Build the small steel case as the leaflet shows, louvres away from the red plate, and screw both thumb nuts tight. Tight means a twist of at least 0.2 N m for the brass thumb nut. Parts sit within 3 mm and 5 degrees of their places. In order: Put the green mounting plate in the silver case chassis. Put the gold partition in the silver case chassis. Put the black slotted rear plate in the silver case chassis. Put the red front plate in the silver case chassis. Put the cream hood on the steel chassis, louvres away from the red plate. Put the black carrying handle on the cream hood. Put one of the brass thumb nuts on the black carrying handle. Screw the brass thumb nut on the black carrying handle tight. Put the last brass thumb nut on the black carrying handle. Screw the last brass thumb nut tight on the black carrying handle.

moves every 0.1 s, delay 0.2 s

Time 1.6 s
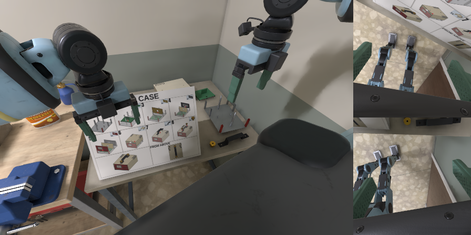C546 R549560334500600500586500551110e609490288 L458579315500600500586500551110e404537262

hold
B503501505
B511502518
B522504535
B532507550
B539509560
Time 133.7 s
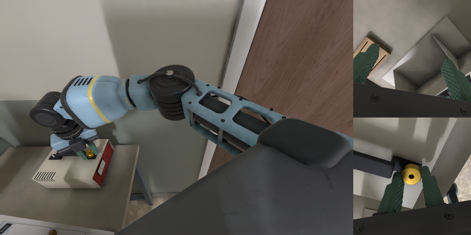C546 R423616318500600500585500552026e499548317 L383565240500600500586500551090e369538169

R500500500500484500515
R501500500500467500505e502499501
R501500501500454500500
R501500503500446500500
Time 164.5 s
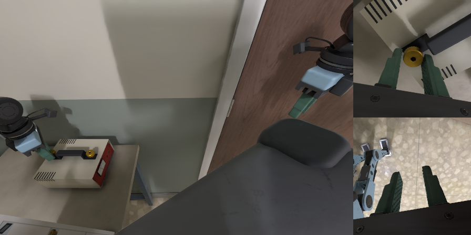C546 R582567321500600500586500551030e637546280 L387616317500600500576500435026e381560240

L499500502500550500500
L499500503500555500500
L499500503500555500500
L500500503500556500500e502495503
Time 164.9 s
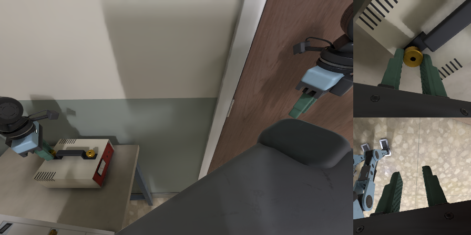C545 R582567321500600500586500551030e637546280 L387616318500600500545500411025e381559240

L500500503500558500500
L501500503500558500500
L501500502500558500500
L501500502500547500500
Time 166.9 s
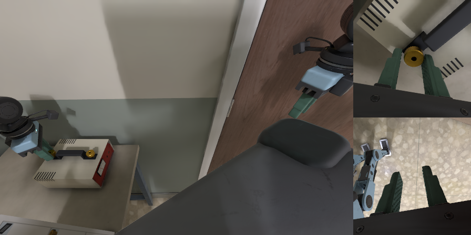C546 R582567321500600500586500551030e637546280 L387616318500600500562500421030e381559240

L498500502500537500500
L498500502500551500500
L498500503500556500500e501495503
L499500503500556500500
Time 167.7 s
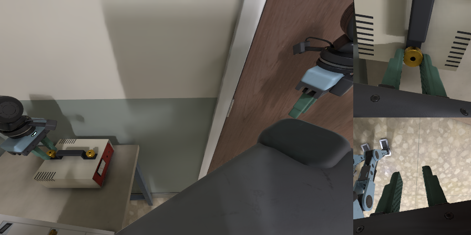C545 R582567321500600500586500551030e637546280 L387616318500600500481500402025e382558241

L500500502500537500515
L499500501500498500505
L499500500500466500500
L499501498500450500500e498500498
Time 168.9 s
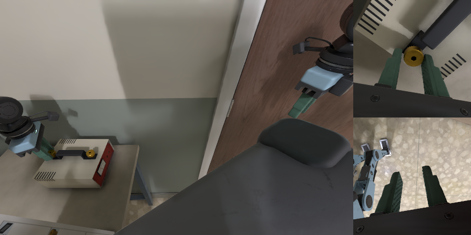C546 R582568322500600500586500551030e637546280 L386616318500600500553500415030e381559240

L499500501500526500500e499496501
L498500502500545500500
L499500503500553500500
L499500503500555500500
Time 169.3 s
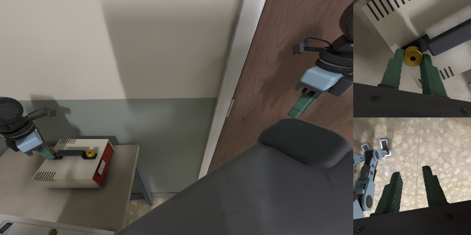C546 R582568321500600500586500551030e637546280 L387616317500600500568500426025e381559240

L499500503500556500500e502495503
L500500503500557500500
L500500503500558500500
L501500503500558500500
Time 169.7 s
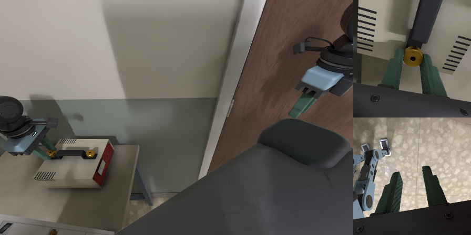C546 R582567321500600500586500551030e637546280 L387616318500600500493500400025e382558241

L501500503500552500514
L500500501500518500505e500497501
L499500500500481500500
L499500499500457500500
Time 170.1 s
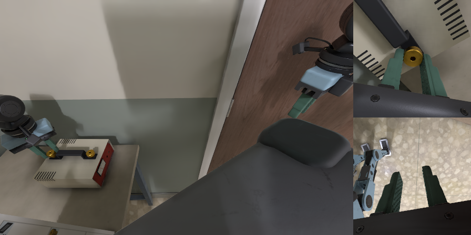C545 R582568321500600500586500551030e637546280 L387616319500600500421500439030e382558242

L499500498500446500500
L500501497500443500500e498501497
L500501497500443500500
L500499498500444500500
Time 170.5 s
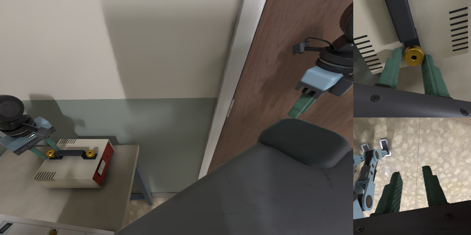C546 R582568321500600500586500551030e637546280 L386616319500600500462500408030e382558242

L500500498500444500500
L501500498500445500500e499500499
L501500498500446500470
L501500499500472500500
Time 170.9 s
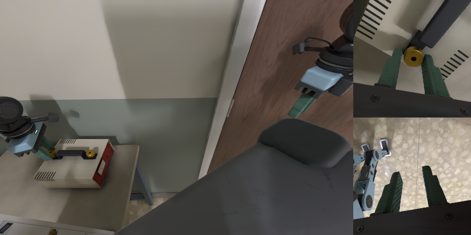C546 R582568321500600500586500551030e637546280 L387616318500600500535500406030e381559241

L500501500499510500500
L499501502499537500500
L499501502500550500500
L499501503500555500500e500496502
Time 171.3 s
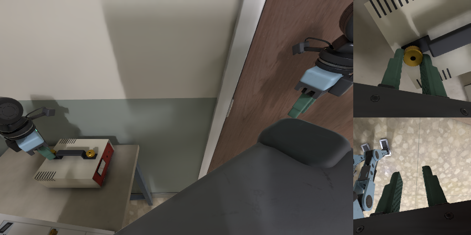C545 R582568322500600500586500551030e637546280 L387616318500600500574500432025e381559241

L499501503500556500500
L500501503500557500500
L500500503500558500500
L501500503500558500500e501496502
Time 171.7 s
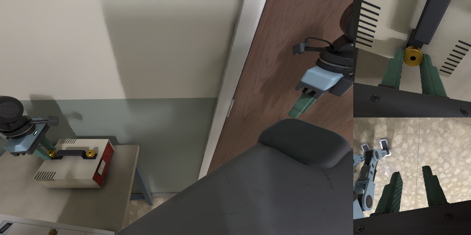C545 R582567321500600500586500551030e637546280 L387616318500600500503500400025e382558241

L501500503500558500500
L501500502500545500500
L501500501500522500500
hold
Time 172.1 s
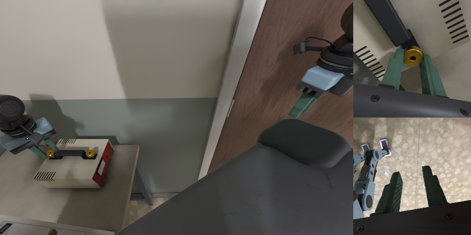C545 R582567321500600500586500551030e637546280 L387616319500600500425500434025e382557242

hold
hold
L499500500500484500515
L499501500500466500505
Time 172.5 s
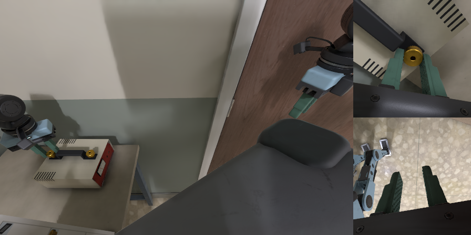C546 R582567321500600500586500551030e637546280 L387616319500600500414500449025e382557242

L499501499500453500500e499500498
L499501497500446500500
L499500497500443500500
L499500497500442500500
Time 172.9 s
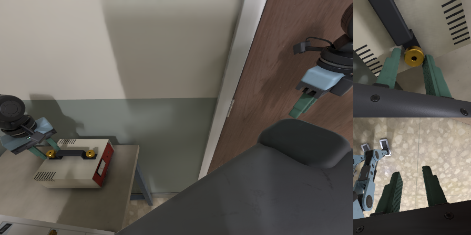C546 R582567321500600500586500551030e637546280 L387616319500600500444500417030e382558242

L499500498500442500500e499500497
L500500498500443500500
L501500498500444500500
L502501497500447500470
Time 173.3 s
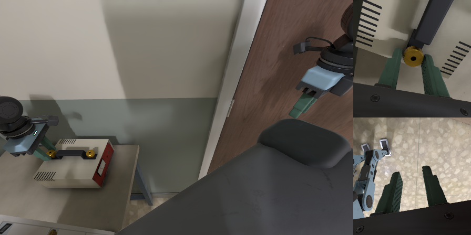C546 R582567321500600500586500551030e637546280 L387616318500600500527500404030e382559241

L501500499500476500500
L499499501500514500500e500496502
L499499502500540500500
L499499502500551500500
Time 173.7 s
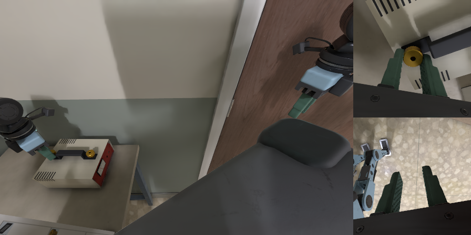C546 R582568321500600500586500551030e637546280 L387616317500600500580500440025e381560240

L499499503500555500500
L500499503500556500500e502495504
L500499503500556500500
L501499503500557500500
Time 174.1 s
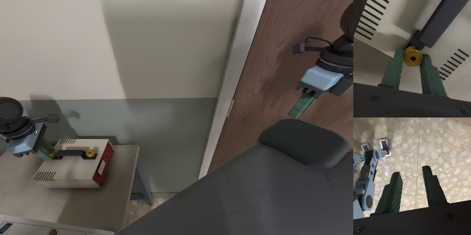C546 R582567321500600500586500551030e637546280 L387616318500600500532500405025e382559241

L501499503500559500500
L502499502500558500514e501496503
L501499501500533500505
L500499500500494500500
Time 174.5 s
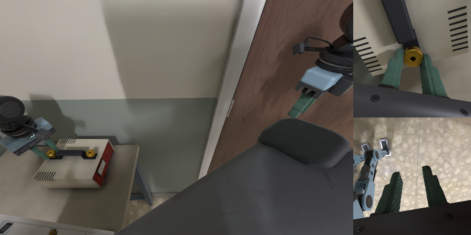C546 R582568321500600500586500551030e637546280 L387616319500600500450500414025e382558242

L499501499500464500500
L498501498500449500500
L499501497500443500500e498501498
L500500497500442500500
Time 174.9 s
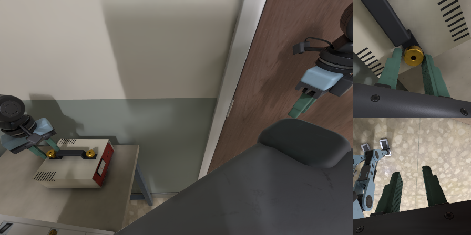C546 R582568321500600500586500551030e637546280 L387616319500600500437500422030e382558242

L500500498500442500500
L500501498500443500500
L501500498500444500500e499500498
L501499498500445500500
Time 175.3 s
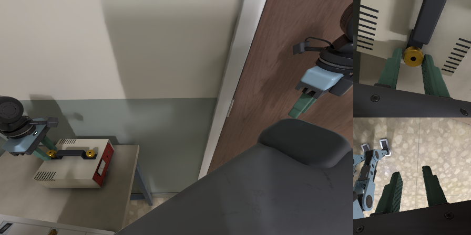C546 R582568321500600500586500551030e637546280 L387616318500600500507500400030e382559241

L501499498500463500470
L500501499499499500500
L499501501500530500500
L498501502500547500500
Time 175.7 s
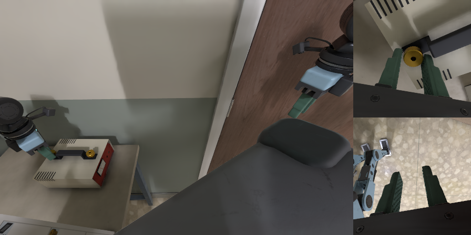C546 R582568321500600500586500551030e637546280 L387616318500600500578500437029e381559240

L499501502500554500500e501496503
L499500503500556500500
L499500503500556500500
L500500503500557500500
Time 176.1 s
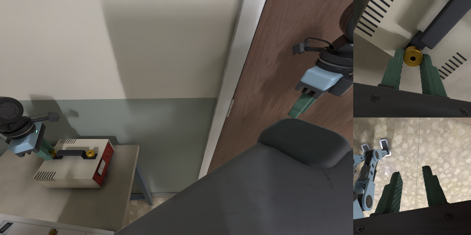C545 R582568321500600500586500551030e637546280 L387616318500600500540500409025e381559241

L500500503500558500500e501496503
L501500503500559500500
L501500502500546500514
L500500501500510500505
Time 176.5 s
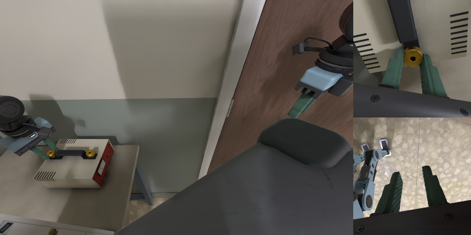C545 R582568322500600500586500551030e637546280 L387616319500600500457500410025e382558242

L499501500500475500500
L499501498500454500500e498500498
L499500497500444501500
L500500498500442501500
